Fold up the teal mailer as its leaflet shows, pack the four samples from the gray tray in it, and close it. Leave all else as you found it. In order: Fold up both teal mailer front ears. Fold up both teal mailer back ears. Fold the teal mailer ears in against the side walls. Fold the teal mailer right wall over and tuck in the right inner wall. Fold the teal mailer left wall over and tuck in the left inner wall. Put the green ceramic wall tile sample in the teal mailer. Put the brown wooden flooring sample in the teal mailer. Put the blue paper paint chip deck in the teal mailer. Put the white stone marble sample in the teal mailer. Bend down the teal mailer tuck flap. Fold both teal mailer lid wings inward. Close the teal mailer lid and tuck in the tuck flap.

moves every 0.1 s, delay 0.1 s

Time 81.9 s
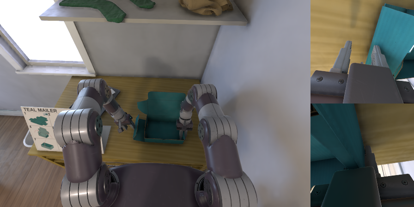C553 R547719344499589454600500497014e548606340 L461712358528596499596472496044e449593333 E502554

L531482498499500498500
L534488498
L535493498
L536497498
L534501498
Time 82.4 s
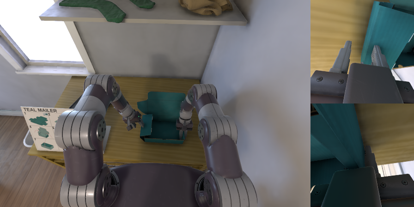C553 R546719344499589454600500497014e548606341 L477705358531595499595469496045e458586331 E502554

L530507498500500505500
L525512497498500511500
L517517490491501516500
L507520483484502520496
L496520477478503519500
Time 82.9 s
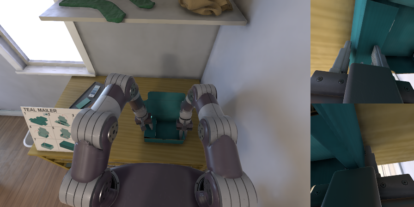C553 R546719344499589454600500497014e548606341 L489710355515598490599484497043e472588334 E502554

L490519471473502514490
L488515472473501507490
L489511476477501503490
L491506484485501502483
L494504490493500501500
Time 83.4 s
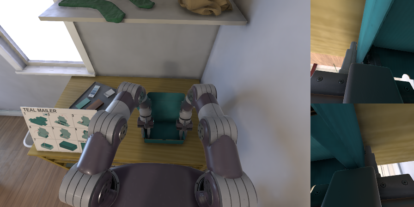C553 R546719344499589454600500499014e547606340 L485716343499587450600499496019e477606339 E502554

L496502494498500501495
L497502495499500501491
hold
hold
L498502496
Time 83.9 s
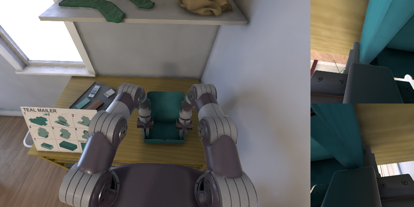C553 R546719344500589454600500499014e547606340 L485717343499586450600499497015e477606340 E502554

L498504496
L498509496499501501504
L498515496
L498518496
L498518496
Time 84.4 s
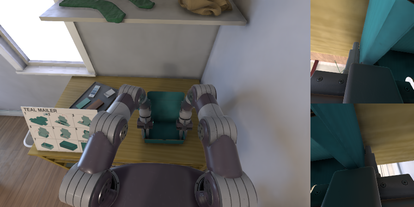C553 R546720345500589454600500499014e547606341 L485718344498587451600499496015e477608341 E502554

L498516495
hold
hold
hold
hold
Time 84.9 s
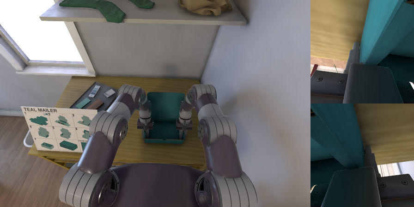C553 R546719345500589454600500499014e547607341 L485720345498589454600499495014e477608340 E502554

R500508494493502500510 L498511493493499501510
R500511493493502500505 L499513493493499501504
R501514491493502500500 L498513493
R501515490 L498513493
R502515489 L498513492
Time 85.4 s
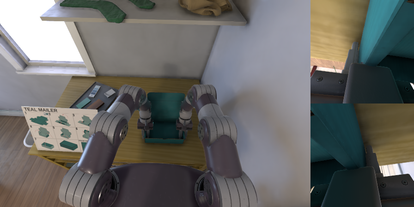C553 R547720346499590456600500498019e548607342 L485721346499590456600500496018e478608341 E502554

L498513492
hold
hold
hold
hold
R500505491 L499504493
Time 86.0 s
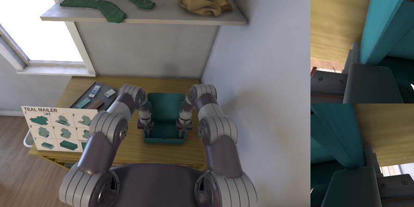C553 R547720346500590457600499498019e548606342 L485721346498590457600500496018e478608341 E502554

R500498493489502501491 L500497495489500501492
R500498494 L500497495
hold
R500501495494501500500 L500501496493500500494
hold
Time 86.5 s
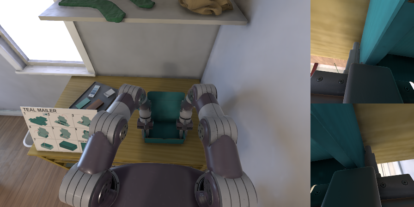C553 R546718344499588452600500497014e548606340 L485719344498588453600500496014e478607339 E502554

R500503495495501500495 L500502496495499500504
R498503495 L499503496
R491503495 L492503496
R483503496 L483502497
R477503497 L477502497495499501500
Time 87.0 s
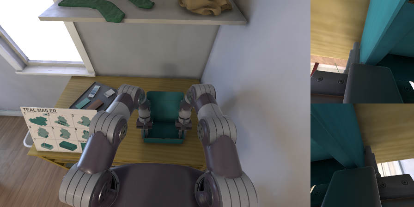C553 R544719344499588452600499497014e546606340 L482719344498588452600499495014e476608340 E502554

R477503497 L477502496
R485503497 L485503496
R493503496
L498503495
hold
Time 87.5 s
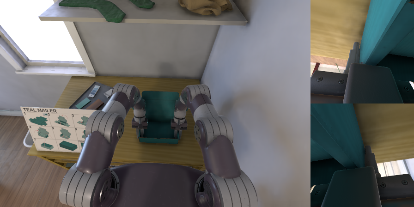C553 R538719344499588452600499497014e541607340 L476719344498588452600500495014e472607341 E502554

R498502496496500501524 L498502495495499500524
R499500497497500501500 L499499496
R500497497498500500500 L499497497
R501495498 L500495498
R501492499500500500500 L500492499499499500500
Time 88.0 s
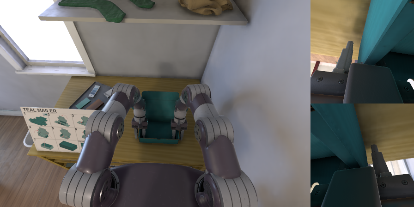C553 R538718342498587451600500496038e542605339 L476718343498586450600500495038e472607340 E502554

R501485501505500500500 L500485502506499500500
R501476503511500499500 L499477504513499500500
R502464504520500498500 L499464505522500499500
R502456504526500498500 L499456504527500498500
R501458502524500499500 L500458503524500499500
